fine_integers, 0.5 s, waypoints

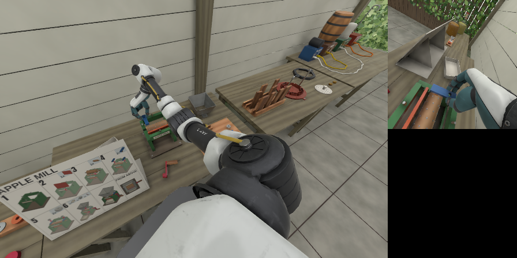R 572 -273 968, -17 9 -98, 41 91 1, 13, tips 14 31 125, 24 58 126, 6 59 125, -10 42 56, -22 41 51. Base. Head -50 51. Camera 47 -62 1495, 39 -48 -79, -77 -64 1
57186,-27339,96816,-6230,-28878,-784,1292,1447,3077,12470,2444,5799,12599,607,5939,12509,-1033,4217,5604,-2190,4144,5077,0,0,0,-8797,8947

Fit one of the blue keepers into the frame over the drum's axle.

58913,-25037,94039,-6021,-29000,-329,6,1756,5578,11559,2129,4362,12023,557,5009,12063,-1055,4238,5590,-2121,4063,5143,-27,-16,0,-8781,8940
